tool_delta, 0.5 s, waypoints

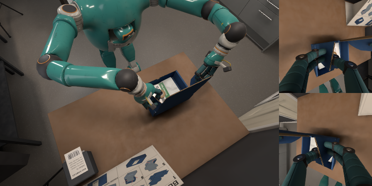R 80 601 222, 48 87 2, -72 41 -55, 0, tips 0 -10 144, 12 5 144, -12 10 146. L 296 601 334, -29 88 -38, -87 -41 -28, 0, tips 0 10 145, 12 -6 145, -12 -8 146. Base. Camera 808, 1 92 40, 100 -1 0

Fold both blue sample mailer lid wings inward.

R491490507501501535499t500507497i500495499m500491497 L491511508499501466500t500491495i500506499m500508497 B500500500
